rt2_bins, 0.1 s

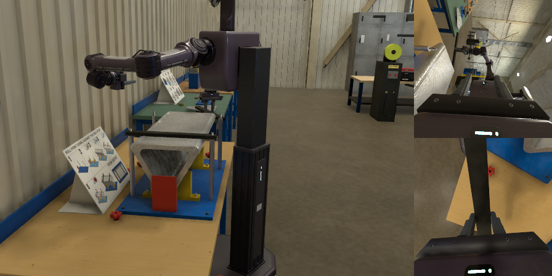R 368 -282 238, 0 0 -100, 49 87 0, 34. L 359 328 506, 4 -100 2, 0 1 100, 52. Base. Camera -1051 1579 715, 59 -76 -27, -79 -61 2

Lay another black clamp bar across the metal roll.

0 124 146 138 128 128 151 252 128 128 128 128 128 128 135 128 128 128
